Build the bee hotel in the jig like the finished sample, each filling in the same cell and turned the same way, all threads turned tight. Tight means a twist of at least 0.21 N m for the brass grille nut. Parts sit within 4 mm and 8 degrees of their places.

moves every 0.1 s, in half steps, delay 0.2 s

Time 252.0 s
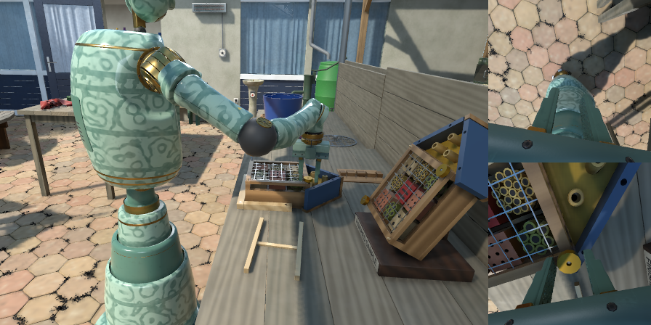C520 R553601498500600500600500499038e508551441 L440589638500600500589500454029e370549650

R499500498500394500500
R499498498501394502500e493514504
R500500500501396502500
R500500500500396500500
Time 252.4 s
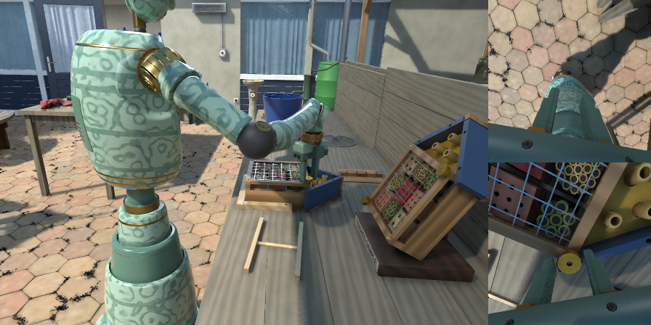C520 R553601498500600500571500571038e507553442 L440589638500600500589500454029e370549650

R500498500500394500500
R499498498500394500500
R500500500500394500500e494516509
R500500500500394500500
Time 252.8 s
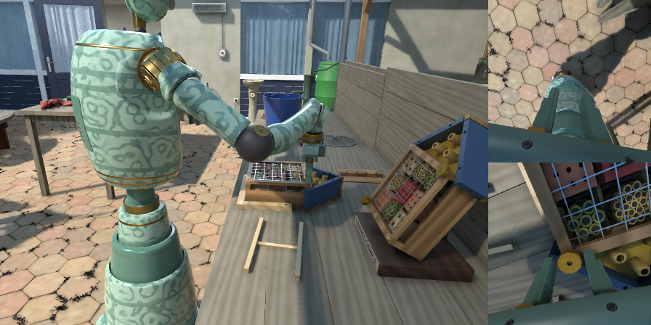C520 R553601498500600500500500600038e506555443 L440589638500600500589500454029e370549650

R500500500498394501500
R499500498498396501500
R500498500501396502500e494514509
R498498501501404502500
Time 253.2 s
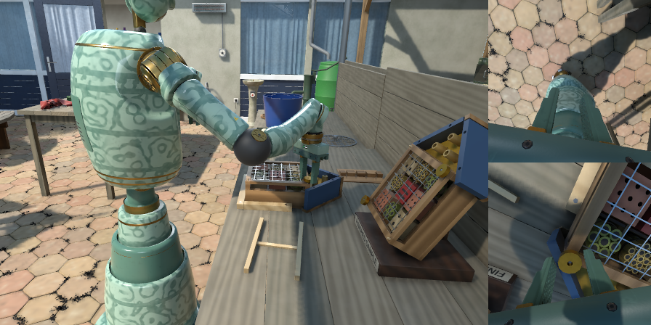C520 R553602498500600500429500571038e505558444 L440589638500600500589500454029e370549650

R498500501500442500500
hold
R499500498500498500500
hold
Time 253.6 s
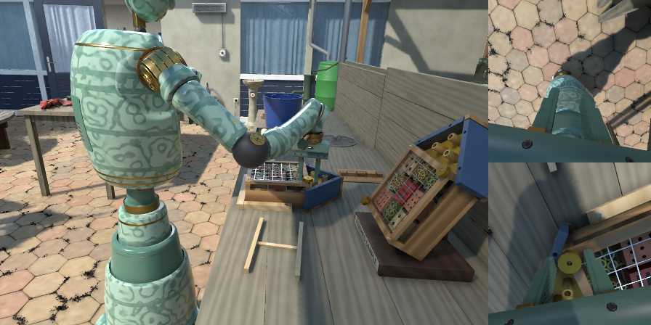C520 R553602498500600500403500524038e504560445 L440589638500600500589500454029e370549650

R500498500
R500498500500500500485
hold
hold
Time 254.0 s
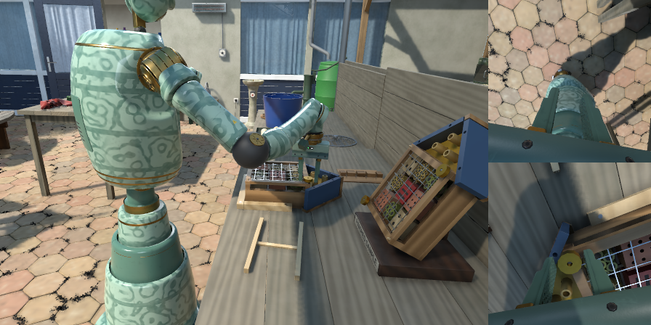C520 R553601498500600500403500523032e504560445 L440589638500600500589500454029e370549650

hold
R500500500500510500500
R500500500500548500492
R500500500499586498500
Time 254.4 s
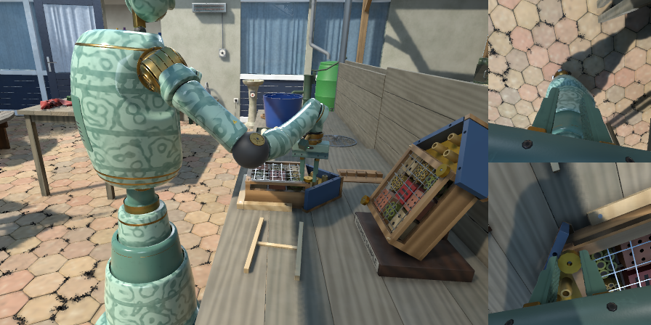C520 R553601498500600500403500526028e505559445 L440589638500600500589500454029e370549650

R499500498499602498500e503492493
R499500498499606498504
R499500498499606498500
R499500498499606498500
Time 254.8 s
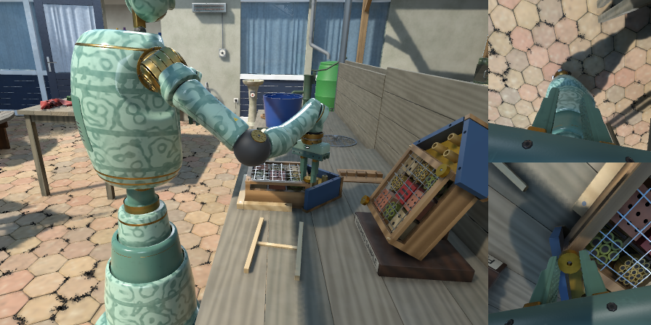C520 R553601498499600500442500582027e506557444 L440589638500600500589500454029e370549650

R499500498499604498500
R500500500499604498500e502494496
R499500498499606498500
R499500498499606498500
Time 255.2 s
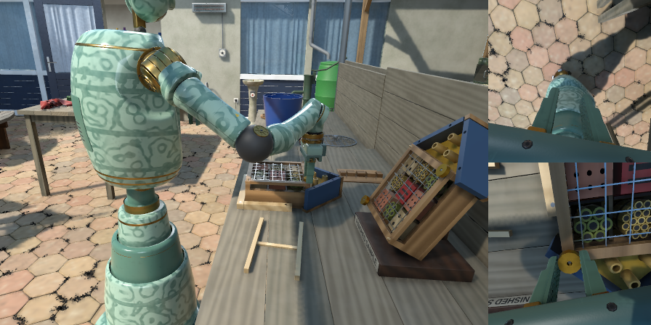C520 R553602498499600500517500599027e507555443 L440589638500600500589500454029e370549650

R499500498499606498500
R499500498499606498500
R500500500499604498500e504494499
R500500500497604499500
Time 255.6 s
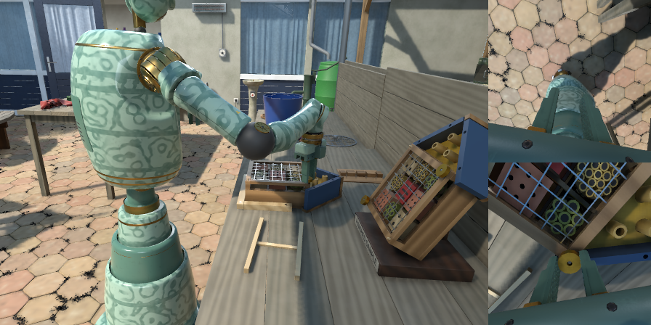C520 R553602498500600501582500558027e507552441 L440589638500600500589500454029e370549650

R500500500499606498500
R499500498499606498500
R499500498500606500500
R500500500499606498500
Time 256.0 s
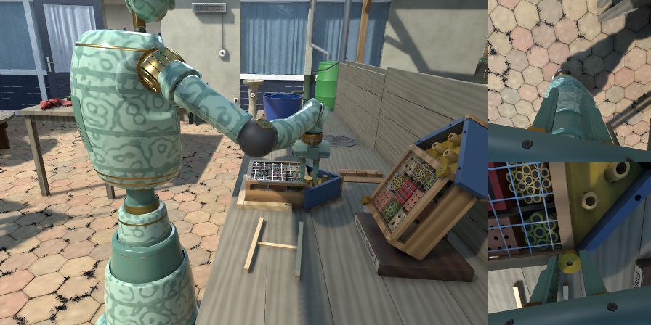C520 R553602498500600500599500484027e508550441 L440589638500600500589500454029e370549650

R500500500499604498500e500496500
R500500500501604497500
R500500500499606498500
R500500500499606498500
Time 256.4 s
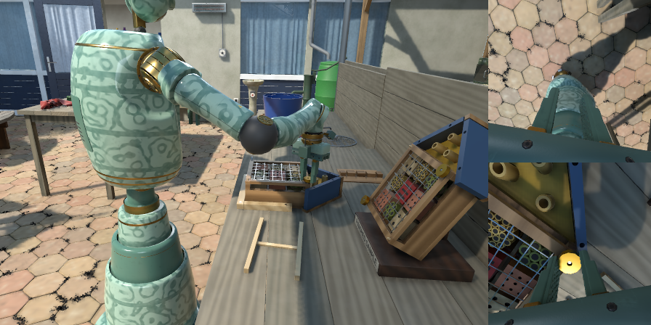C520 R553602498499600500558500419027e509548440 L440589638500600500589500454029e370549650

R499500498499606498500
R499500498499606498500
R499500498499604498500
R500500500499604498500
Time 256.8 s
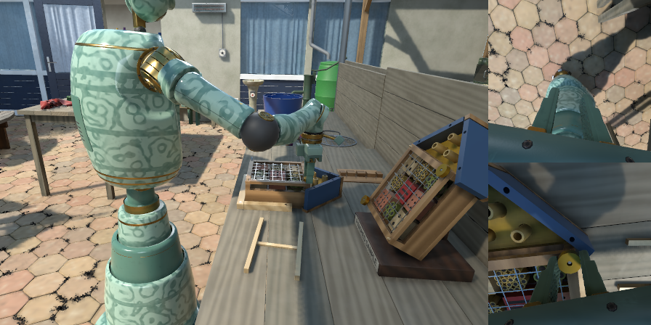C520 R553602498499600500484500401027e510546439 L440589638500600500589500454029e370549650

R500500500499606498500e502498499
R499500498499596498511
R499500498499558498500
hold
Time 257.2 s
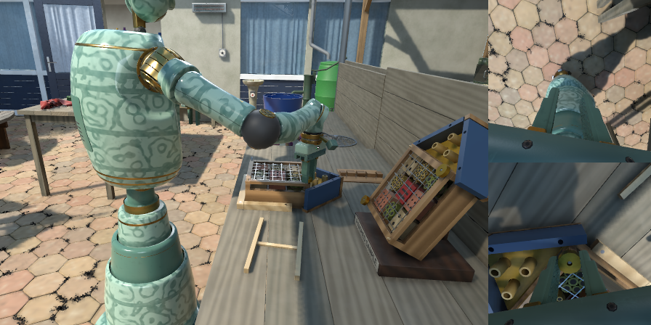C520 R552602498500600500417500444038e510545439 L440589638500600500589500454029e370549650

R500498500
R500498500500490500500
R500500500500452500500
R500500500501414502500
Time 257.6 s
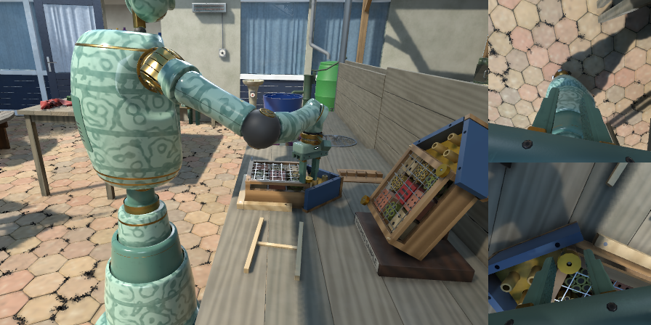C520 R553602498500600500417500444038e510544439 L440589638500600500589500454029e370549650

R500498500501398502500
R500498500500394500500
R499500498500394500500
R500500500500394500500e496514505
